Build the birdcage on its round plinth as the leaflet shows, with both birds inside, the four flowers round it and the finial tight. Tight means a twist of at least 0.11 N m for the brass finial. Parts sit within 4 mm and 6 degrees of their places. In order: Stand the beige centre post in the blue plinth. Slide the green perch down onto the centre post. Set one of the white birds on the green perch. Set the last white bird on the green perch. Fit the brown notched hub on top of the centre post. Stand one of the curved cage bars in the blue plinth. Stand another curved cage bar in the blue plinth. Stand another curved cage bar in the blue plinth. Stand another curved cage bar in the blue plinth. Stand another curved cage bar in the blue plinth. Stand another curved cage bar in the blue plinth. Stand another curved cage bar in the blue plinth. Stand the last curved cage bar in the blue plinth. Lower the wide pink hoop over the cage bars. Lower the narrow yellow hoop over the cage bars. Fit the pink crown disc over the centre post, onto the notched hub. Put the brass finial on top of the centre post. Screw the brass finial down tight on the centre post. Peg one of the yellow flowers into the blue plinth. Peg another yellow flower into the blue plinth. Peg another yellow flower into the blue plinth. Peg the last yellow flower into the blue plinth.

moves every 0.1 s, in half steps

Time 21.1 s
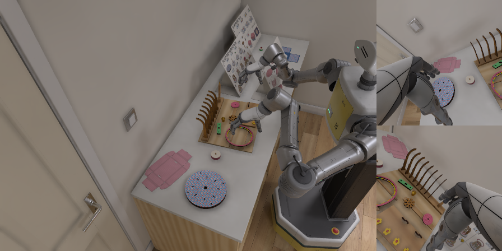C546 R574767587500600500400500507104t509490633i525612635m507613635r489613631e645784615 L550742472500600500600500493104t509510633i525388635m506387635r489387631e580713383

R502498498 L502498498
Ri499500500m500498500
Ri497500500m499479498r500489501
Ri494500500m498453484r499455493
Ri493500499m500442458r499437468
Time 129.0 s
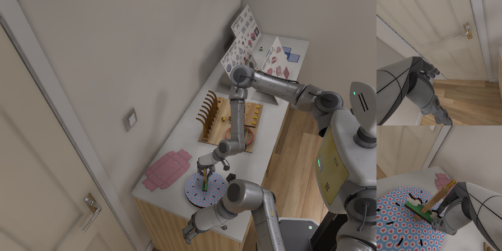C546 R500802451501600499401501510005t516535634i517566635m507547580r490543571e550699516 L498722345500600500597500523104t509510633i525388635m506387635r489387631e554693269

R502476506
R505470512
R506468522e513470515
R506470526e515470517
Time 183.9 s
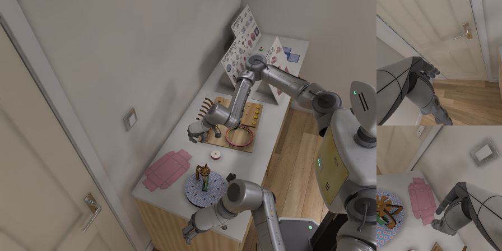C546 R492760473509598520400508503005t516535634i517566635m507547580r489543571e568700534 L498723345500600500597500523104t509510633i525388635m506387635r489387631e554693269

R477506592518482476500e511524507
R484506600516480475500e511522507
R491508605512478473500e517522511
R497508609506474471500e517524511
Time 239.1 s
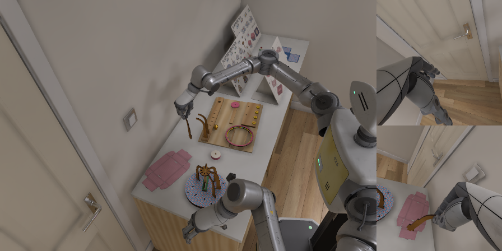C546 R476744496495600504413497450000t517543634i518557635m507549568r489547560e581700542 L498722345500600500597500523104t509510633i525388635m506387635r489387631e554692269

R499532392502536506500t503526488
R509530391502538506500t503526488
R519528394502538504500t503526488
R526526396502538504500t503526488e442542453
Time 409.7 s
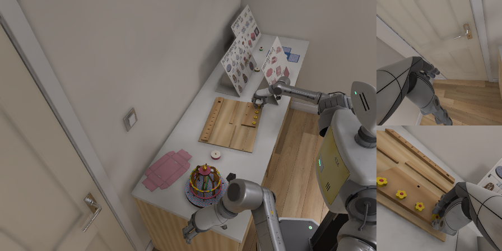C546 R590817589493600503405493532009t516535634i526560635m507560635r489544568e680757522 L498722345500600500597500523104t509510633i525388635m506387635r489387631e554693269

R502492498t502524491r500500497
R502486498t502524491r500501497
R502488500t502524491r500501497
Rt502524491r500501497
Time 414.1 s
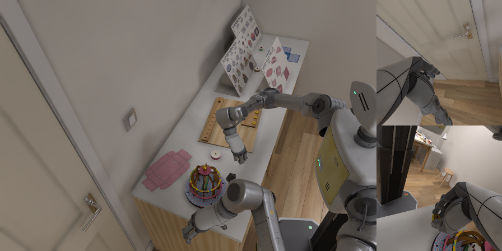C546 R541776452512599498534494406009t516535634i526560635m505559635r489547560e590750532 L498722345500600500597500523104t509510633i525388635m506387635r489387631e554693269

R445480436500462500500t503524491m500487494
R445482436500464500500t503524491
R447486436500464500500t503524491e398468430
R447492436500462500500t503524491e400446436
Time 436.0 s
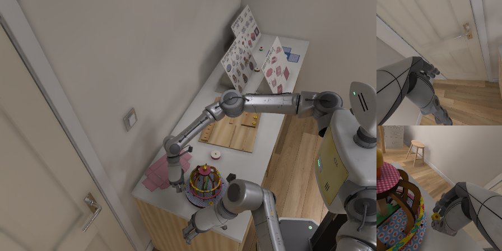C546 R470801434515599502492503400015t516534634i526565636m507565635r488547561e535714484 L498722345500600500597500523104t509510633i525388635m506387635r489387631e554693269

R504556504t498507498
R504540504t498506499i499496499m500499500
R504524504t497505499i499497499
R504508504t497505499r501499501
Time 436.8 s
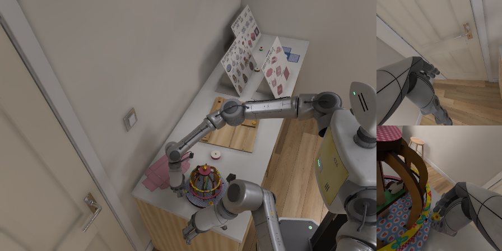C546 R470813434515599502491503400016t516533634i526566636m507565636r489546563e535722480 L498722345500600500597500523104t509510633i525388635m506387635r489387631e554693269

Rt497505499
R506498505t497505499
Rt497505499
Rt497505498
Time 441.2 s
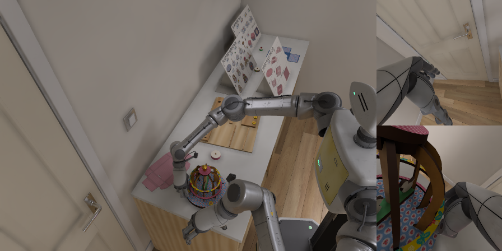C546 R474816436515599499488500401028t515528634i526573636m506572636r489544567e537721487 L498722345500600500597500523104t509510633i525388635m506387635r489387631e554693269

R500484500
R496480498
R490480497
R477478494
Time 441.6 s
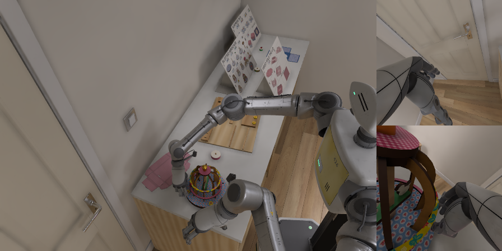C546 R473812435515599499488500401027t515529634i526573636m506572636r489543571e537720486 L498722345500600500597500523104t509510633i525388635m506387635r489387631e554693269

R469480492
R481486493
R496494496
R504496502500500502500
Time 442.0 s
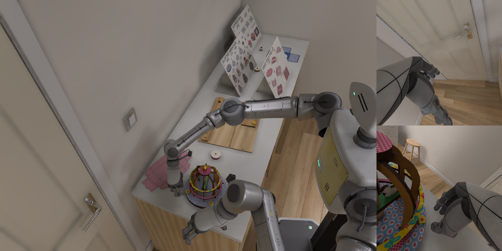C546 R468810434515599498488500401027t515529634i526573636m506572636r489543571e535721480 L498723345500600500597500523104t509510633i525388635m506387635r489387631e554693269

hold
R504498502
hold
hold
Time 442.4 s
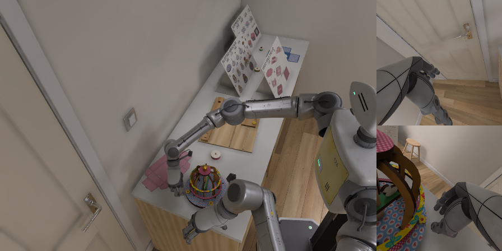C546 R468810434514599498488500401027t515529634i526573636m506572636r489543571e535721481 L498722345500600500597500523104t509510633i525388635m506387635r489387631e554693269

R504482502
R504464502e496476504
R504444502e495460510
R504426500m500501500e495454516
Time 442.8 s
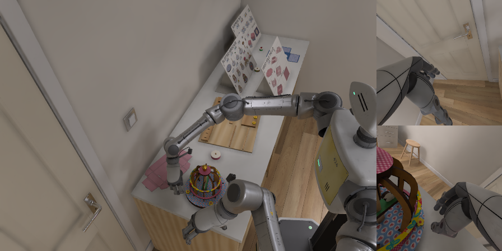C546 R468805434514599499488500401027t515529634i526573636m506572636r489543571e535715484 L498722345500600500597500523104t509510633i525388635m506387635r489387631e554692269

R504412502e498448520
R504404502e499442518
R502402502e501446514
R504404502e503448510
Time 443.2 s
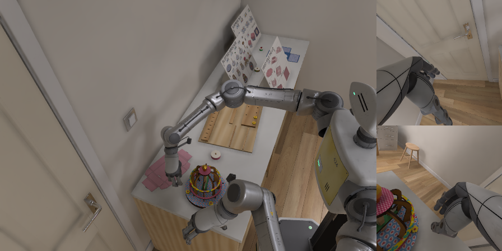C546 R468783434514599499488500401027t515529634i526573636m506573636r489543571e536701491 L498722345500600500597500523104t509510633i525388635m506387635r489387631e554693269

R504412502e502454506
R504422500e500462500
R502434502e502470498
R502448502e500478494
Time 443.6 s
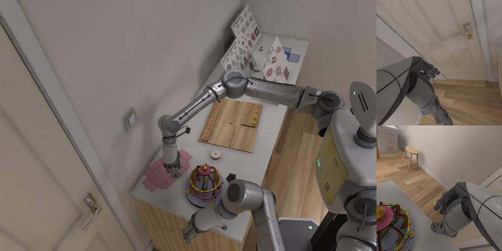C546 R468766434514599499488500401027t515529634i526573636m506573636r489543571e537690493 L498722345500600500597500523104t509510633i525388635m506387635r489387631e554692269

R502460502
R504470500
R504484500
hold
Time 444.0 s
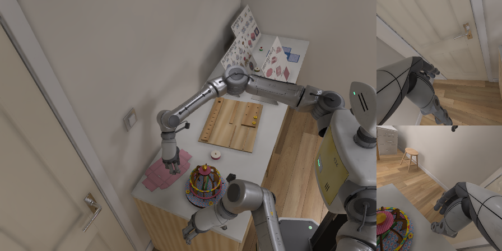C546 R468760434514599499488500401027t515529634i526573636m506573636r489543571e538686494 L498722345500600500597500523104t509510633i525388635m506387635r489387631e554693269

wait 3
R504498502
R504504506500498500500
R507512511502494502500
R509524517504490504500
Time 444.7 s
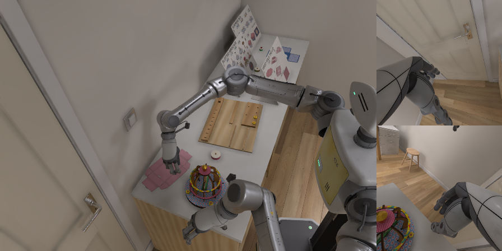C546 R468761435514599499490501400027t515529634i526573636m506573636r489543571e538687494 L498722345500600500597500523104t509510633i525388635m506387635r489387631e554693269

R512534525506486505500e496532502
R517542533509480507500e501540510
R517550539511476507500e503546508
R520558547513474509500e503552512 Le496504502
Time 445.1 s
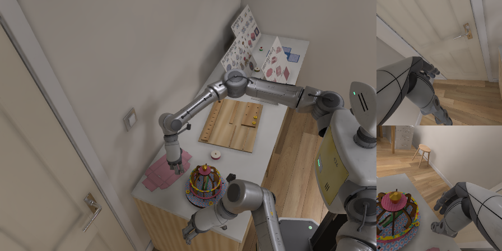C546 R471770442509599507504507400027t515529634i526573636m506573636r489543571e539694497 L498722345500600500597500523104t509510633i525388635m506387635r489387631e554693269

R522568552513470511500e507556515
R525572560513466511500e509558517
R527576566515462511500e516568521
R528578572517458513500e520574522
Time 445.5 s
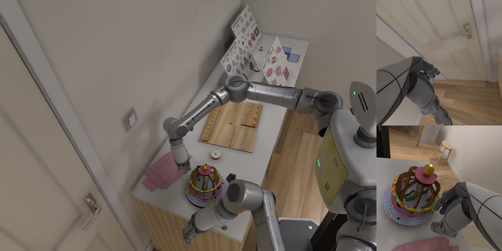C546 R475787455497598518529518406027t515529634i526573636m506573636r489543571e542707503 L498722345500600500597500523104t509510633i525388635m506387635r489387631e554693269

R530580578519454512500e526578524
R531580586521452512500e532578525
R534578592523452510500e534580523
R538576597525450510500e544584526
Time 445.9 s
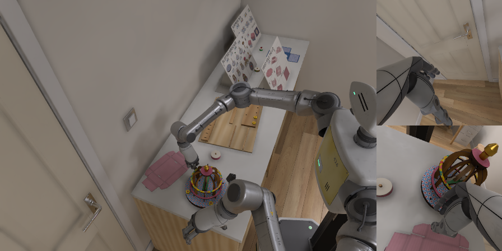C546 R481804474480594528557534426027t515529634i526573636m506572635r489543571e550723510 L498722345500600500597500523104t509510633i525388635m506387635r489387631e554693269

R541572605527448510500e555584530
R547564611529446508500e563582531
R552554616532446503500e571580530
R558544624536448501500e579578530
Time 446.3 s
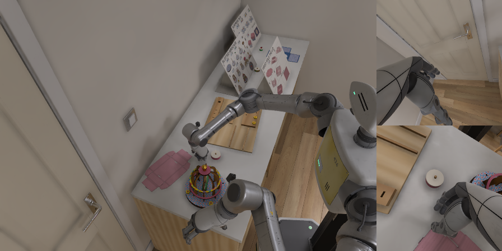C546 R488817496464587534576548457027t515529634i526573636m506573636r489543571e564741519 L498722345500600500597500523104t509510633i525388635m506387635r489387631e554693269

R567532629540450497500e589574529
R579522636544454492500i500501500e596570526
R592516641549456488500m501511503e606568525
R606500648555460481500i501506501m501516505e614560525
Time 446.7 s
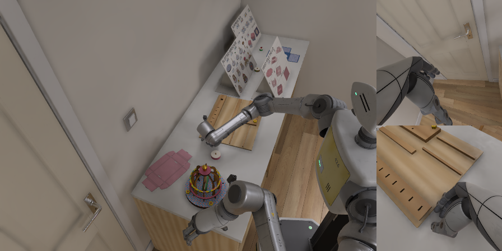C546 R505821527452577543587549509018t515529634i524566634m506561631r489543571e586755526 L498723344500600501597500523104t509510633i525388635m506387635r489387631e554693269

R620480647556466475500i502509502m501518506e622550522
R630458646560470473500i501511503m502517505e626534524
R616448647560462479500i500502500m502518505e631502537
R556460618548450498500i500498500m500499500e602462550
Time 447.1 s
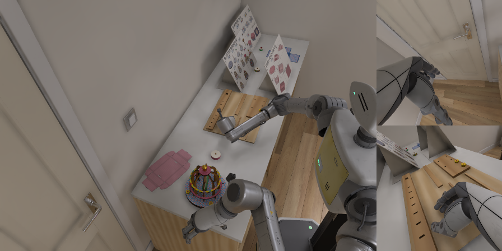C546 R530812560452565559585521548033t515529634i526576636m508580637r489543571e615761533 L498722346500600500597500523104t509510633i525388635m506387635r489387631e554693269

R494490575523444512500m499493498e563436553
R467510541503444516500e536430547
R470516523491448517500m500496499e530426544
R485520513483450513500e527422540
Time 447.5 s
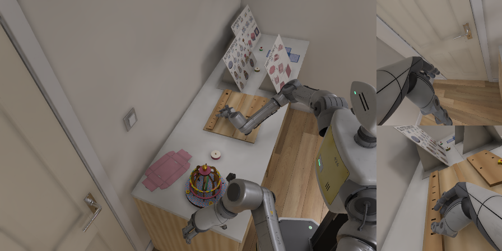C546 R525812570425554538557523579028t515529634i526573636m507573635r489543571e625746544 L498723345500600500597500523104t509510633i525388635m506387635r489387631e554693269

R504522506477452508500e527414538
R522520498472454502500e525416532
R538522495472454496500e528420526
R558508499485448491500e538418521
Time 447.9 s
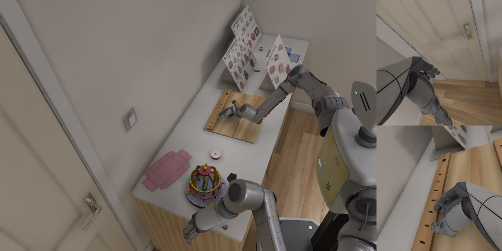C546 R528817569417555501527539588027t515529634i526572636m507572635r489543571e632728551 L498722345500600500597500523104t509510633i525388635m506387635r489387631e554693269

R565476507509444487500e545416516
R561460505527444488500e543430511
R554458498537444489500e539446505
R550464492539446489500e534454501
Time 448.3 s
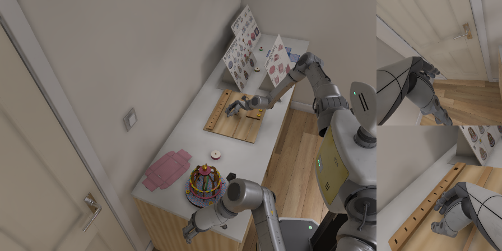C546 R541811569427566479491521597027t515529634i526573636m507573636r489543571e641713553 L498722346500600500597500523104t509510633i525388635m506387635r489387631e554693269

R549474490539448487500e530460500
R551484490537450483500e530464498
R555490489535452481500e522462500
R557494491533454481500e516464497
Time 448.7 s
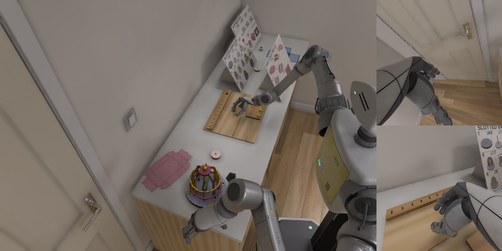C546 R553807567446580476456496590027t515529634i526573636m507573636r489543571e647703553 L498722346500600500597500523104t509510633i525388635m506387635r489387631e554693269

R557500491530456479500e514470497
R556502493530458479500e510470497
R554504498528460480500e502470498
R552506502524464478500e500472498
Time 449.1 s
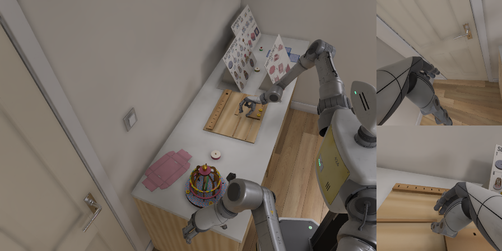C546 R566809567466592483428486568027t515529634i526573636m507573636r489543571e649696552 L498722345500600500597500523104t509510633i525388635m506387635r489387631e554693269

R548506502522468478500e498476498
R545504504521470482500e496478498
R543504505519472484500e496482498
R539504507517476485500e494482498
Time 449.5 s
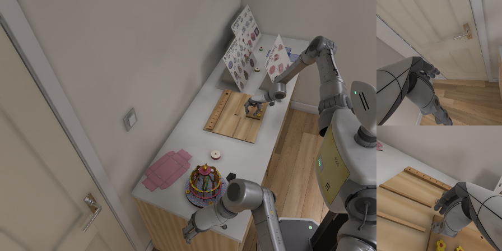C546 R576811568480598491414487550027t515529634i526573636m507573636r489543571e649691552 L498722346500600500597500523104t509510633i525388635m506387635r489387631e554693269

R533502505515480485500e494484498
R526500504511484489500e498486498
R520500504509488491500e494494500
R516500503507490493500e492496501
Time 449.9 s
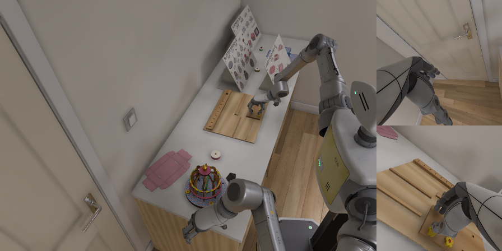C546 R583812571491600501407492535027t515529634i526573636m507573636r489543571e648688552 L498722345500600500597500523104t509510633i525388635m506387635r489387631e554693269

R510498501504494496500e496498500
R506498500502498498500
R504496498
hold
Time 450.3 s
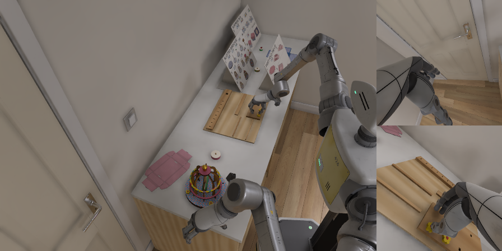C546 R584812571493600502405493532027t515529634i526573636m507573636r489543571e648687552 L498722346500600500597500523104t509510633i525388635m506387635r489387631e554693269

hold
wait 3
R500498494
hold
R502496496
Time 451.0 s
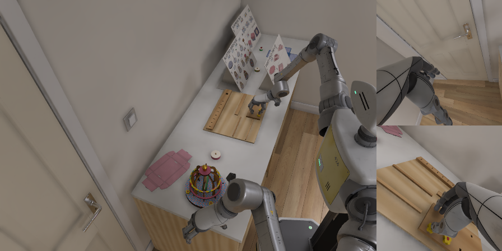C546 R584812571493600502405493532027t515529634i526573636m507573636r489543571e648688552 L498722346500600500597500523104t509510633i525388635m506387635r489387631e554693269

hold
hold
R488498495500500498500t500501500i500497500m500498500
R469498492500502498500
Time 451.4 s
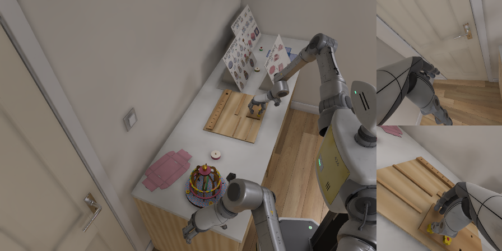C546 R583812570494600502405493532027t515529634i526572636m507572636r489543571e648688552 L498722345500600500597500523104t509510633i525388635m506387635r489387631e554693269

R449498488498504496500t501508498i499495498m500495498r500500499
R433500485498506496500t500502500i500499500m500498500r500500501
R425504488500506496500t500505499i500497499m500497499r500500499e506562505
R431508490500506496500t499497501i500501501m500501501r500500501
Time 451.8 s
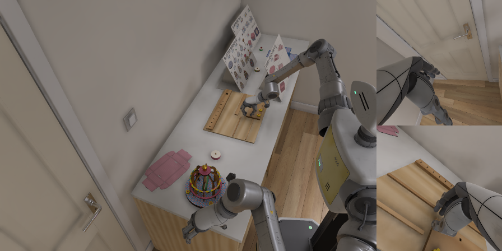C546 R569813568497600501407497535019t516533634i526568635m507569635r489543571e649698552 L498722346500600500597500523104t509510633i525388635m506387635r489387631e554693269

R441512491500506496500i500501500
R457520491500504496500t500498501
R475522494500502498500
R494520497
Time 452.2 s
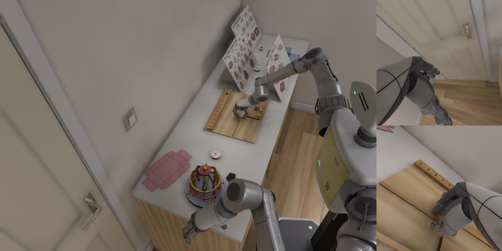C546 R559818567500600500408500538021t515532634i526569635m507569635r489543572e646710553 L498722346500600500597500523104t509510633i525388635m506387635r489387631e554693269

R500510498500502500500
hold
hold
Rt500503500i500499500m500498500
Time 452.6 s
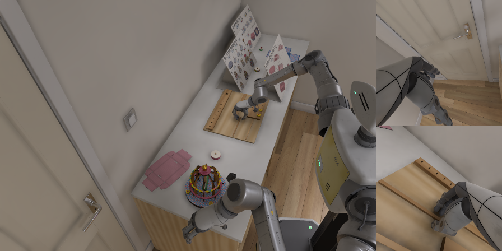C546 R559819567500600500408501539021t515532634i526569635m507569635r489543572e646712553 L498722345500600500597500523104t509510633i525388635m506387635r489387631e554693269

Rt501506500i500496500m500495500
Rm500495500
Rt501505500i500495500m500495500
Rt501505500i500495500m500495500
